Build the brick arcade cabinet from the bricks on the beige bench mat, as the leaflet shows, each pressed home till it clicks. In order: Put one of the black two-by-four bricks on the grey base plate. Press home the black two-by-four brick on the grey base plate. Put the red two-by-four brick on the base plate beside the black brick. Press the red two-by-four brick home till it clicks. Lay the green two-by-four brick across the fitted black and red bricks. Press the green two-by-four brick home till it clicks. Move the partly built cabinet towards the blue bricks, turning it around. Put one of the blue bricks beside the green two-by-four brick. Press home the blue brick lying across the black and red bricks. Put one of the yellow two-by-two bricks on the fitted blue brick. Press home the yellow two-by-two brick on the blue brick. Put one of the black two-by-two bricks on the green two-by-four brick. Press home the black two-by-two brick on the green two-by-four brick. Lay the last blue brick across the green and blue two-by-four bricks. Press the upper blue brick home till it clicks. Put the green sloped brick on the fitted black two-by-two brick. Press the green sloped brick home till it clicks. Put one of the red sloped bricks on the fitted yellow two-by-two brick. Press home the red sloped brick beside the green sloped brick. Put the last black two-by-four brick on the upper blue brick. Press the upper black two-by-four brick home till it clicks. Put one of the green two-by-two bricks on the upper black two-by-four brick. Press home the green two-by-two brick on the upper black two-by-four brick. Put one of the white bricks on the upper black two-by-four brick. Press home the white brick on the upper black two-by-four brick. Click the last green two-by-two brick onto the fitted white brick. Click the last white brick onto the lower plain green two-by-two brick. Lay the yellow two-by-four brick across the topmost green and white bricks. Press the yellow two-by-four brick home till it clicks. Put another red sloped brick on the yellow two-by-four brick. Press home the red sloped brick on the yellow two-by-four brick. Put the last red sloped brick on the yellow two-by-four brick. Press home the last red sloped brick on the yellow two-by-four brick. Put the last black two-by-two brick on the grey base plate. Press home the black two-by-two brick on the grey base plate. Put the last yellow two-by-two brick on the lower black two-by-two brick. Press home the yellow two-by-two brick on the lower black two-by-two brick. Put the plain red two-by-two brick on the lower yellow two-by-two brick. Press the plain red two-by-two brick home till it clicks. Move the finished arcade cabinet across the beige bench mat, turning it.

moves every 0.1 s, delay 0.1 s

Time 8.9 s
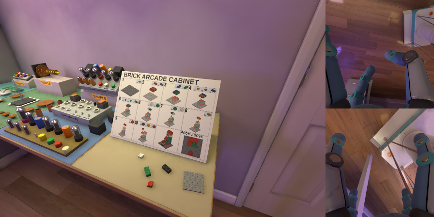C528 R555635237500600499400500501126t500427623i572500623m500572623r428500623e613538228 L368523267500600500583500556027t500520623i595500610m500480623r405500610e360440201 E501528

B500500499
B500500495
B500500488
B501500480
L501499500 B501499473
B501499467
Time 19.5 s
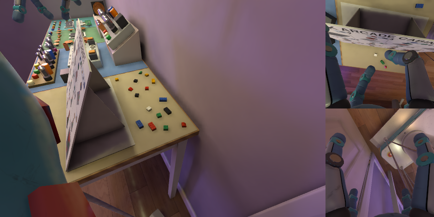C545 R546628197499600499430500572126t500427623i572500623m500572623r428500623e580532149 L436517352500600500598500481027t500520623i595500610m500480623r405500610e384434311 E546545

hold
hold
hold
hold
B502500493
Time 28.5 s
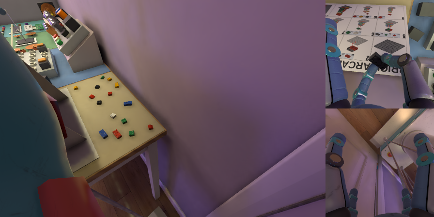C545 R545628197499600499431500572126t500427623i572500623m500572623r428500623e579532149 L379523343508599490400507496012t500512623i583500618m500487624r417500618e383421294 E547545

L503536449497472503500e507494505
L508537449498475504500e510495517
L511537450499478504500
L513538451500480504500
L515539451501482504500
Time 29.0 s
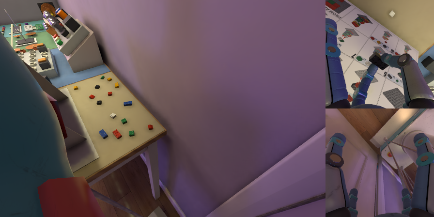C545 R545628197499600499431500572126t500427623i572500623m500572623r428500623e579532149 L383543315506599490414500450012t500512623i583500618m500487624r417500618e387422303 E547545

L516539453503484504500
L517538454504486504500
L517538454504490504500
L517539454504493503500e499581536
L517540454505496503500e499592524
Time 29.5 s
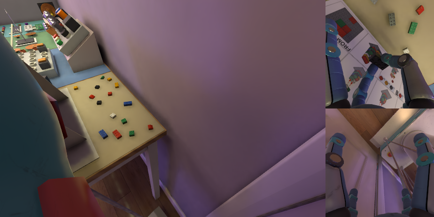C545 R545628197499600499431500572126t500427623i572500623m500572623r428500623e579532149 L392565289501600496429497429012t500512623i583500618m500487624r417500618e387451326 E547545

L516542451505498503500e500600509
L512537458504500502500e504587497
L507530466503500502500
L504523474502500501500
L501516481
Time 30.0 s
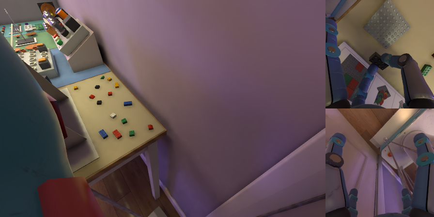C545 R545628197499600499431500572126t500427623i572500623m500572623r428500623e579532149 L398584267497600503431500427012t500512623i583500618m500487624r417500618e388492324 E547545

L499508490
hold
hold
hold
L500502499
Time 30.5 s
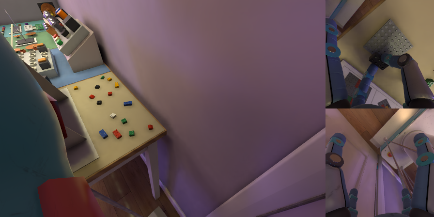C545 R545628197499600499431500572126t500427623i572500623m500572623r428500623e579532149 L398588264497600503431500428012t500512623i583500618m500487624r417500618e388495322 E547545

L500505498501500500500
L500505498
L500504499
L500503501
L500502501
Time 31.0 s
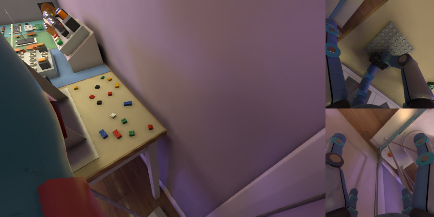C545 R545628197499600499431500572126t500427623i572500623m500572623r428500623e579532149 L398590263497600504431501428012t500512623i583500618m500487624r417500618e388498321 E547545

hold
hold
L501499500
L501497500
hold
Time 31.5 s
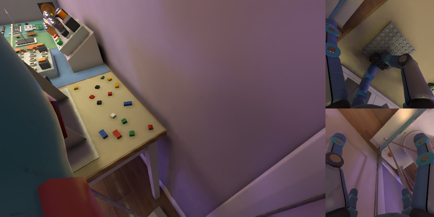C545 R545628197499600499431500572126t500427623i572500623m500572623r428500623e579532149 L398591263497600504431501428012t500512623i583500618m500487624r417500618e388498321 E547545

hold
L500501500
L500502500
L500501500
hold
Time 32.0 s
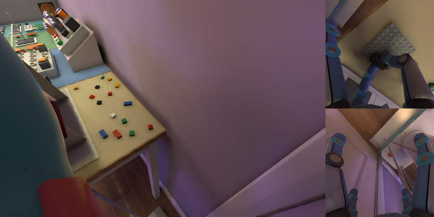C545 R545628197499600499431500572126t500427623i572500623m500572623r428500623e579532149 L398591264497600504431501428011t500512623i583500618m500487624r417500618e388498321 E547545

hold
L500499500
L500498500t500496499m500507497
Lt500499499m500502499
Lt500501500m500499500
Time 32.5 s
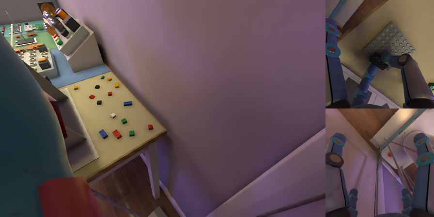C545 R545628197499600499431500572126t500427623i572500623m500572623r428500623e579532149 L398590264497600504431501428012t500512624i583500618m500487624r417500618e388498321 E547545

Lt500502499m500498500
L500499500t500503500m500497500
Lt500504500m500496500
Lt500505500i506500496m500495500r494500496
Li509500493r491500493
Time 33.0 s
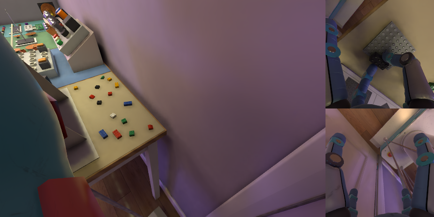C545 R545628197499600499431500572126t500427623i572500623m500572623r428500623e579532149 L398590264497600504431501428020t500517623i583500618m500483624r417500618e388498321 E547545

Li509500493r491500493
Li508500494r492500494
L500498500i506500496r494500496
L500493500500500499500i504500497m500500499r496500497
L499488499500500497500
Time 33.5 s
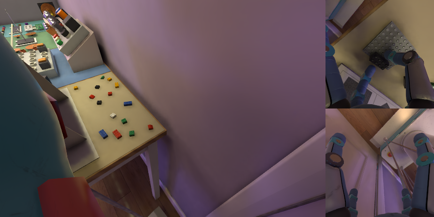C545 R545628197499600499431500572126t500427623i572500623m500572623r428500623e579532149 L398590264497600504431501428026t500519623i595500609m500480624r405500609e388497321 E547545

L494489494501500496500
L489493489501500495500e493500493
L491499491500500496500
L496504496500500498500
L500508500
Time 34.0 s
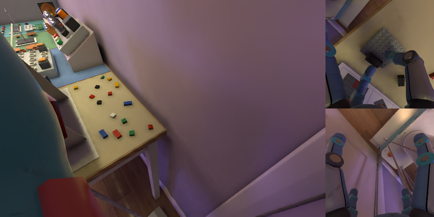C545 R545628197499600499431500572126t500427623i572500623m500572623r428500623e579532149 L395587260504600505431506428025t500519623i596500609m500481623r404500609e385496319 E547545

L500509502
L500509502
L500510503m500498502
L500511502500500500500m500496504
L499512502m500494505
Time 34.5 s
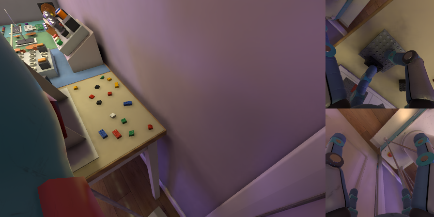C545 R545628197499600499431500572126t500427623i572500623m500572623r428500623e579532149 L395590261505600505431507428021t500519623i596500609m500485619r404500609e385497318 E547545

Lm500492507
L498511501m500490508
Lm500489509
Lm500487510
L497509500m500486510
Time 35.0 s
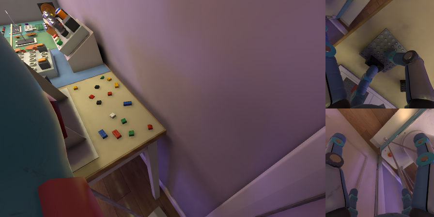C545 R545628197499600499431500572126t500427623i572500623m500572623r428500623e579532149 L395590261506600506431508428019t500519623i596500609m500486618r404500609e385497318 E547545

L496504498m500484510
L495499495m500483509
L493499494m500484508
L492501495m500486505
L491503495m500490503
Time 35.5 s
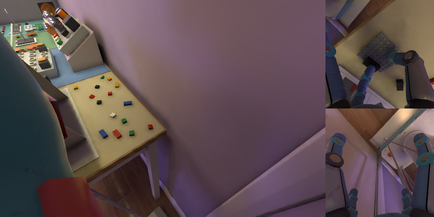C545 R545628197499600499431500572126t500427623i572500623m500572623r428500623e579532149 L393588259505600506431508428030t500519623i596500609m500476627r404500609e384497317 E547545

L489504494m500494501
L489504495m500499500e501506497
L490503496m500506499
L492498498m500513498
L494493499m500518496
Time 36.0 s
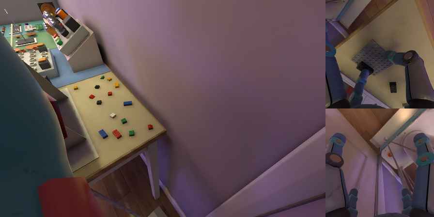C545 R545628197499600499431500572126t500427623i572500623m500572623r428500623e579532149 L390588256506600506431508428044t500519623i596500609m500463628r404500609e383498315 E547545

L498493499m500516495
Lm500508496
L500498500
hold
L501499501
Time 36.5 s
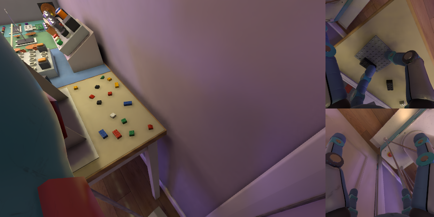C545 R545628197499600499431500572126t500427623i572500623m500572623r428500623e579532149 L389586256504600505431507428025t500519623i596500609m500481623r404500609e383496315 E547545

L510499508m500499500
L518500516
L516504516
L509508509
L503509503
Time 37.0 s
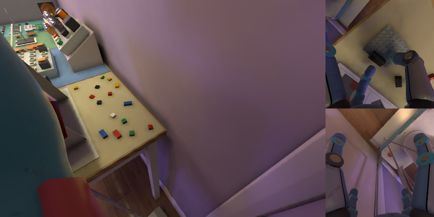C545 R545628197499600499431500572126t500427623i572500623m500572623r428500623e579532149 L395588261504600505431507428026t500519623i596500609m500480623r404500609e385495319 E547545

L499509499
L496506496e502508497
L494502493e501507496
L492501492
L491499491t500504502m500501500
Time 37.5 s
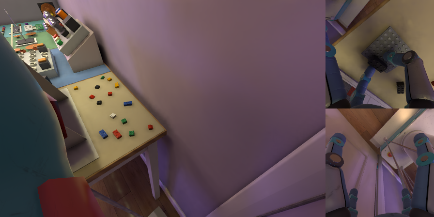C545 R545628197499600499431500572126t500427623i572500623m500572623r428500623e579532149 L393591260505600505431507428024t500516622i596500609m500479623r404500609e385499317 E547545

L494497494t500505502m500502500
L498495498
L500495500t500504501
Lt500501500
Lt500499500
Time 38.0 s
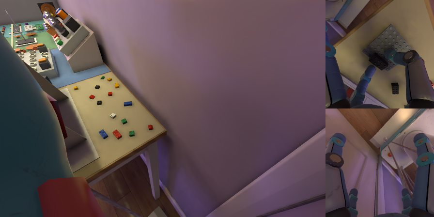C545 R545628197499600499431500572126t500427623i572500623m500572623r428500623e579532149 L392590258504600505431507428027t500521624i596500609m500481623r404500609e384498316 E547545

hold
L500498500
L500494500
L500489501
L500485508499501500500
L500482518498502500500
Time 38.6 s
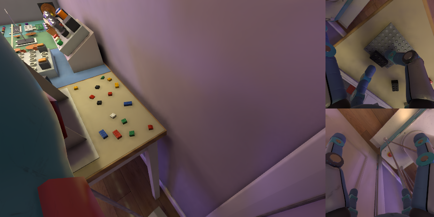C545 R545628197499600499431500572126t500427623i572500623m500572623r428500623e579532149 L392587258504600505431506428026t500520624i596500609m500481623r404500609e384494318 E547545

L498475528497505501500e499454518
L495468535496510501500t500503500m500496500e501437520
Re500501501 L491462540494514501500t500508500m500492500e505422516
L488458542492517502500m500492500
L485455543491518502500
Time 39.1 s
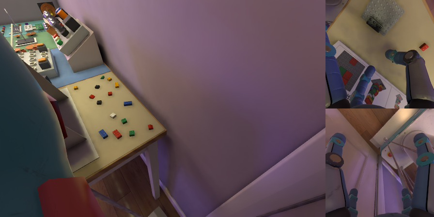C545 R545628197499600499431500572126t500427623i572500623m500572623r428500623e579532149 L389571276502600496420499440034t500525624i596500609m500477623r404500609e386458326 E547545

L484457542491518500500
L484461538492518499500
L484465533492517500500
L485466532492517500500e497462458
L485462536491520498500
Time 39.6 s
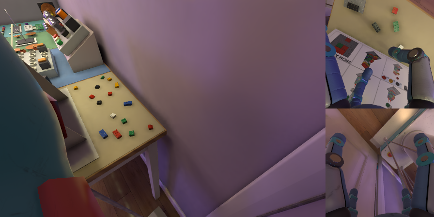C545 R545628197499600499431500572126t500427623i572500623m500572623r428500623e579532149 L380550296498598480405492471042t500528624i596500609m500473623r404500609e389423308 E547545

L486458540491524496500
L487457543491527495500
L490458544491529493500
L494461543493531491500
L498465539495532490500
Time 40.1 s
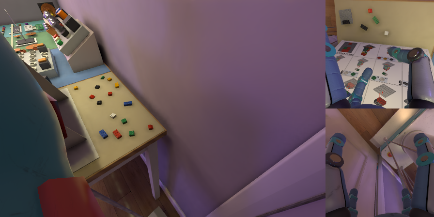C545 R545628197499600499431500572126t500427623i572500623m500572623r428500623e579532149 L374527319494594467402501520042t500528624i596500609m500472623r404500609e387418296 E547545

L503470535497532489500e494507498
L508475533498532489500e493508500
L512480530500533489500e494507501
L517485527502533488500e495506500
L521490523505532488500
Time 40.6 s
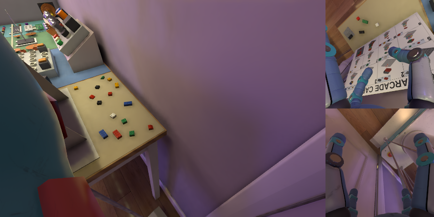C545 R545628197499600499431500572126t500427623i572500623m500572623r428500623e579532149 L377514338494595468433520572042t500528624i596500609m500472623r404500609e384421296 E547545

L523493520506533489500
L526497516507534489500
L529502514508533490500
L532506511510533491500e494508496
L535509509510533492500e493509497
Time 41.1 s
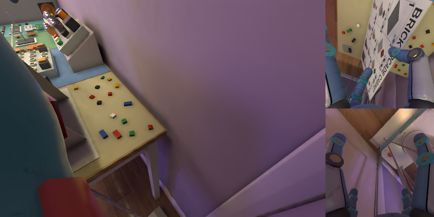C545 R545628197499600499431500572126t500427623i572500623m500572623r428500623e579532149 L391513348498599483493516598042t500528624i596500609m500472623r404500609e382424295 E547545

L536512505510533494500
L537516503510534495500
L538519500509534496500
L539522498509533498500
L540525495508533499500
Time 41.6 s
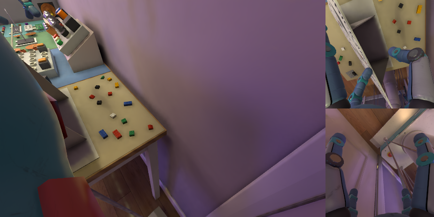C545 R545628197499600499431500572126t500427623i572500623m500572623r428500623e579532149 L412522350503600501554498584042t500528624i596500609m500472623r404500609e381427299 E547545

L540528492506533500500e506512527
L540531490505533501500e508516533
L539533487504533502500
L537536484503533503500
L536539482502534503500
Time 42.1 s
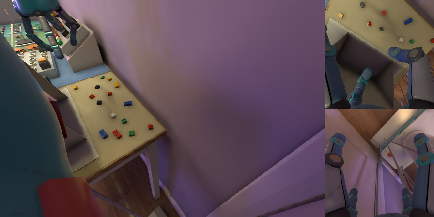C545 R545628197499600499431500572126t500427623i572500623m500572623r428500623e579532149 L433539345504600509594493535042t500528624i596500609m500472623r404500609e387436318 E547545

L534540479501534504500
L532542476500534504500
L530544474499533503500
L527545472498533503500
L522545469498533503500e536549526
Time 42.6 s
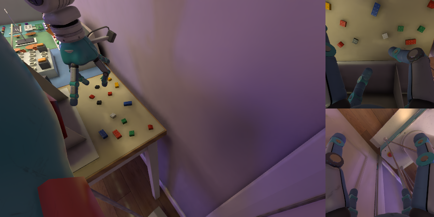C545 R545628197499600499431500572126t500427623i572500623m500572623r428500623e579532149 L451563333503600506596499472042t500528624i596500609m500472623r404500609e403459340 E547545

L519544467498531503500
L515538470498526502500
L510531474497521501500
L508522480498513500500
L506514486499506500500
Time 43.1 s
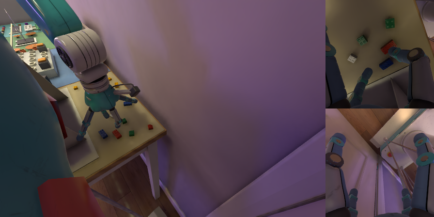C545 R545628197499600499431500572126t500427623i572500623m500572623r428500623e579532149 L460584317500600500571500429042t500528624i596500609m500472623r404500609e417480346 E547545

L503506493
hold
hold
hold
hold
L500505501
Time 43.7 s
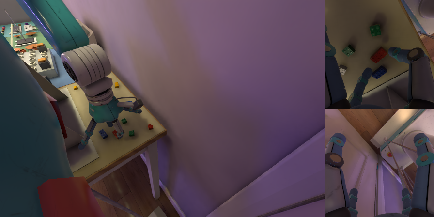C545 R545628197499600499431500572126t500427623i572500623m500572623r428500623e579532149 L461586315500600500569500427042t500528624i596500609m500472623r404500609e419483346 E547545

L500511501500499500500
L500511500
L500508500t500495500m500504500
Lt500494500m500505500
Lt500494500m500505500
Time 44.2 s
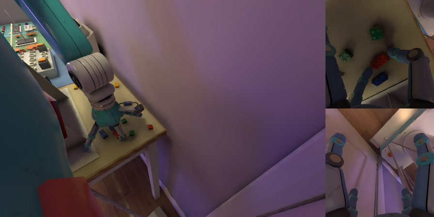C545 R545628197499600499431500572126t500427623i572500623m500572623r428500623e579532149 L461591315500600500570500428036t500524624i596500609m500475623r404500609e420486345 E547545

L500499500t500494500m500505500
Lt500495500m500505500
Lt500498499m500502499
Lt500496497i499500501m500507497r501500501
Lt500495497i496500503r504500503
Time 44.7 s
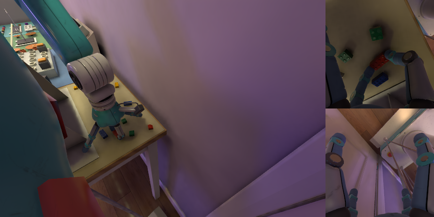C545 R545628197499600499431500572126t500427623i572500623m500572623r428500623e579532149 L461591315500600500569500428029t500520623i596500609m500478623r404500609e420486345 E547545

L499498500t500494498i495500504m500508497r505500504
L498489505501500499500i495500504r505500504
L497479512502499498500i495500504r505500504
L494468519503497496500t500495498i495500504r505500504e482466500
L491460524504494494500
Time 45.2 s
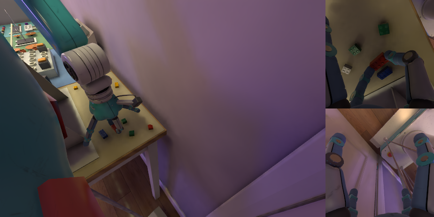C545 R545628197499600499431500572126t500427623i572500623m500572623r428500623e579532149 L460583320503600503571499429028t500520623i589500615m500478623r411500615e415478345 E547545

L487454528505491492500
L483451530506489490500
L479451531506487488500
L476452531506486487500
L472453531505485486500
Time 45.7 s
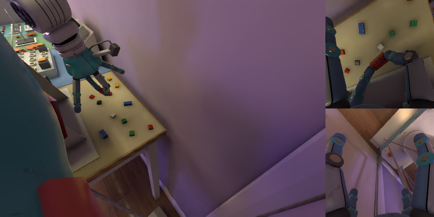C545 R545628197499600499431500572126t500427623i572500623m500572623r428500623e579532149 L450558337521596516584491446028t500520623i587500616m500478623r413500616e394449332 E547545

L469454530504483485500
L465456529502481485500
L463459527500481485500
L465464523498482487500
L468469520497483489500e518466488
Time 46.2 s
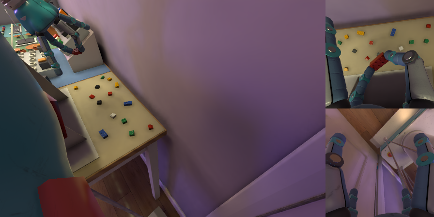C545 R545628197499600499431500572126t500427623i572500623m500572623r428500623e579532149 L432535352538588529592468476028t500520623i587500616m500478623r413500616e388425310 E547545

L467471518496483489500e525469496
L460470517493479488500e527473499
L453471513489475488500
L450474506486473489500
L452480499485472490500
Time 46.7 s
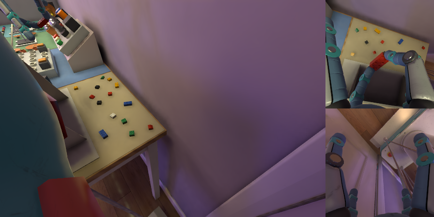C545 R545628197499600499431500572126t500427623i572500623m500572623r428500623e579532149 L409520359542584533584450521028t500520623i587500616m500478623r413500616e402412310 E547545

L455487492484471492500
L458494485483471495500
L463501477482471497500
L467507469482470499500
L471513460482469500500e502504507
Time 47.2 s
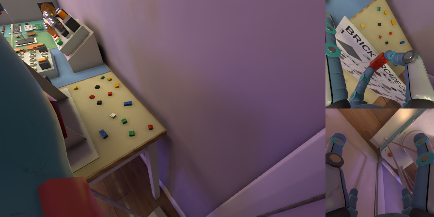C545 R545628197499600499431500572126t500427623i572500623m500572623r428500623e579532149 L388519349533590527552458575028t500520623i587500616m500478623r413500616e407412314 E547545

L476518454483469501500e499506506
L482523449484471503500e497508507
L488527447485473505500e494510507
L493529447487475506500e489511505
L496530447489477506500
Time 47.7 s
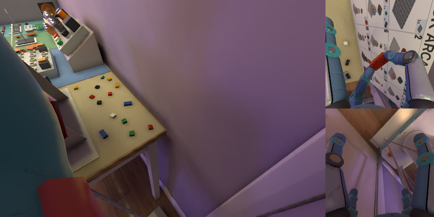C545 R545628197499600499431500572126t500427623i572500623m500572623r428500623e579532149 L378532322516598514505485599028t500520623i587500616m500478623r413500616e405416317 E547545

L499531447491479506500
L501531448492480505500
L503532448493481505500
L505534449495482505500
L506534451496483504500
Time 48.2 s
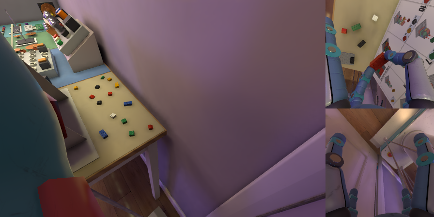C545 R545628197499600499431500572126t500427623i572500623m500572623r428500623e579532149 L380550292504600504468497595028t500520623i587500616m500478623r413500616e392433321 E547545

L507535451496483503500
L508536451497483502500
L509537453499484502500
L510539455499485502500
L511539459499485501500
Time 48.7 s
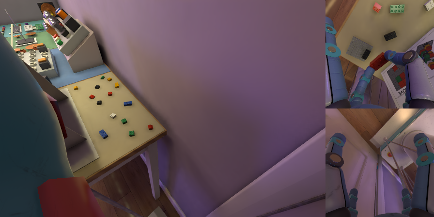C545 R545628197499600499431500572126t500427623i572500623m500572623r428500623e579532149 L384571266500600500441500581028t500520623i587500616m500478623r413500616e381470321 E547545

L511536467500486500500
L509532476500489500500
L506526486500493500500
L504519494500496500500
L502509498
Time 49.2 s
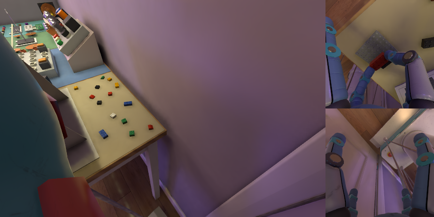C545 R545628197499600499431500572126t500427623i572500623m500572623r428500623e579532149 L388587255500600500428500569028t500520623i587500616m500478623r413500616e379492313 E547545

hold
hold
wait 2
L501502501
L502504502
L502505503500499500500
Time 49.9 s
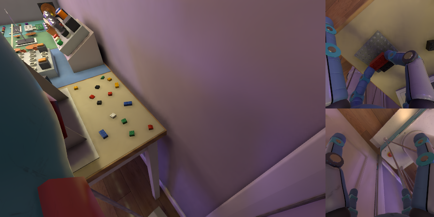C545 R545628197499600499431500572126t500427623i572500623m500572623r428500623e579532149 L389589255500600500428500569028t500520623i587500616m500478623r413500616e379493313 E547545

L501504503
L501503502e504504504
L501502500
L500501500
hold
